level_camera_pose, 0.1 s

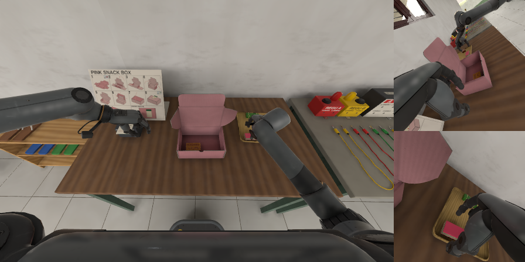R 287 551 438, 0 100 -1, 17 1 99, 40, tips 17 8 124, 27 85 125, 6 44 75, -13 40 67. L -233 451 352, 20 98 7, -92 21 -33, 19, tips 17 -22 124, 26 -71 125, 6 -44 75, -13 -40 67. Base. Head 0 52. Camera 1426, 0 78 62, 100 0 0
R572638360500600499517501599040t500500500i500500500m500500500r500500500 L442613338520598507408521467019t500500500i500500500m500500500r500500500 B500500500 E500500

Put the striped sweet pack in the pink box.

R578640364501600500517500598041 Li500499500m500500501
